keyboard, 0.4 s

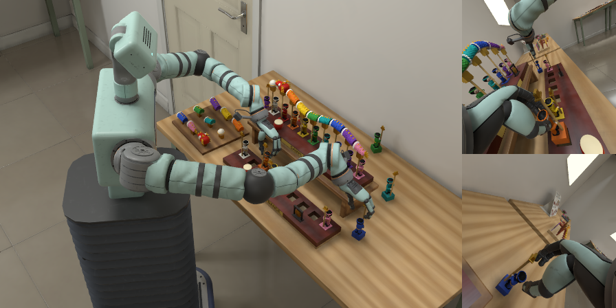R 364 1258 1141, 12 99 -2, 70 -10 -71, 39, tips 13 13 104, 20 65 105, 6 66 105. L 100 1272 1418, -12 95 -30, -87 5 50, 16, tips 13 -26 104, 20 -55 105, 6 -54 105. Base. Camera 1381, -1 67 74, 100 2 0

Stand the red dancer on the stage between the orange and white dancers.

L> a5 f7 w1 l4 x15
